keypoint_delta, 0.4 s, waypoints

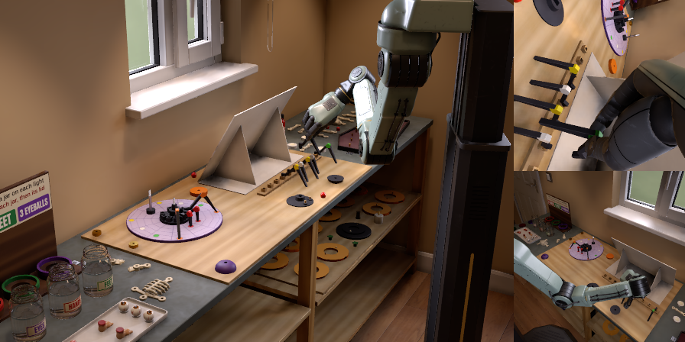R 192 829 2401, -39 81 43, -70 3 -71, 0, tips 20 46 148, 22 68 150, 8 52 77, -13 50 69. Base. Camera 979, 0 37 93, 100 -1 0

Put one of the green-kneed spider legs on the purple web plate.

R435481423531503511526504518t501508498i501492497m500502500r499501498 B500500500
